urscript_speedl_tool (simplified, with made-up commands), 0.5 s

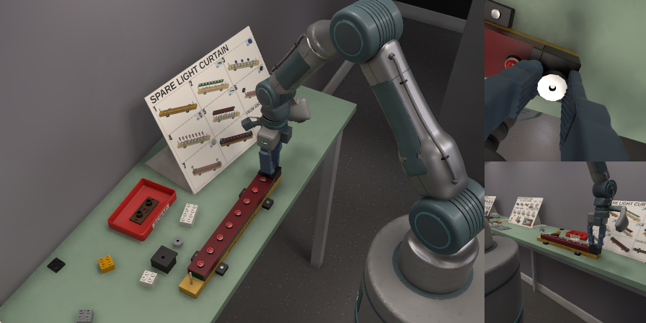R 80 1210 1188, 0 100 0, 43 0 90, 24. Base. Camera 1276, 0 71 70, 100 0 0

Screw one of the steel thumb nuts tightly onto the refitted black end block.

speedl(in_tool([0.001, 0.004, -0.002, 0.00, 0.00, -0.01]), a=5)
rq_move(154)
set_base([0.000, 0.000, 0.000])
